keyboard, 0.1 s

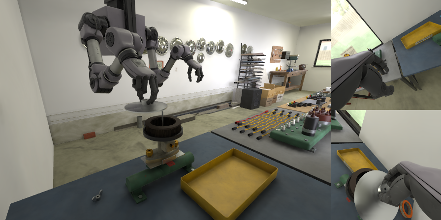R -66 124 525, 0 100 -1, 80 0 -61, 24, tips 15 26 124, 22 64 125, 5 64 125, -12 43 56, -28 40 51. L 196 123 1078, 0 100 0, -75 0 66, 41, tips 15 -19 124, 23 -75 126, 5 -75 125, -11 -40 66, -27 -38 59. Base. Camera 466, 0 30 96, 100 1 0

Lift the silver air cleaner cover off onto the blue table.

R> a21 f10 s6 x15
